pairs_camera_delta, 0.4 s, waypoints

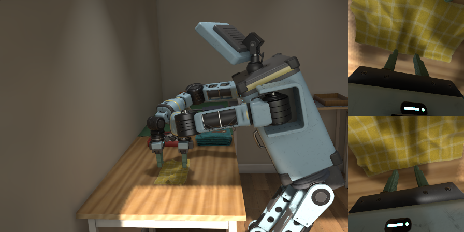R -68 238 1703, 10 97 23, -13 24 -96, 42. L 55 234 1669, 5 97 22, 12 -23 97, 42. Base. Camera 1430, -6 -97 -22

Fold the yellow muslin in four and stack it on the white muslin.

R: position x=-1 y=+14 z=-6 rotation rx=-0.2 ry=+0.1 rz=-0.3 | L: position x=+4 y=+11 z=+10 rotation rx=-0.1 ry=-0.1 rz=+0.4 | base forward=+0 left=+0 turn_left=+0.0
